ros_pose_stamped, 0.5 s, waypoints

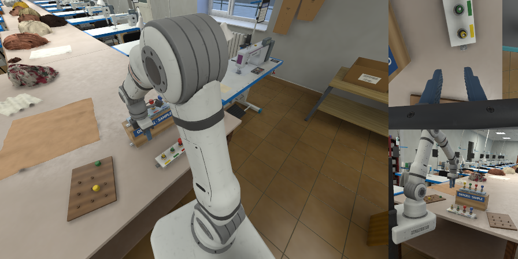R 487 103 224, 0 -1 -100, -98 -21 1, 32. Base. Camera -5 113 730, 61 -32 -73, -46 -89 0
pose: {position: {x: 0.4871, y: 0.1027, z: 0.2235}, orientation: {x: 0.779, y: -0.627, z: 0.001, w: 0.004}}
gripper: {position: 0.0322}
base: {forward: 0.0000, left: 0.0000, turn_left: 0.000}

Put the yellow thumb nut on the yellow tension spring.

pose: {position: {x: 0.4757, y: 0.2326, z: 0.2235}, orientation: {x: 0.932, y: -0.362, z: 0.001, w: 0.001}}
base: {forward: 0.0002, left: 0.0000, turn_left: 0.000}
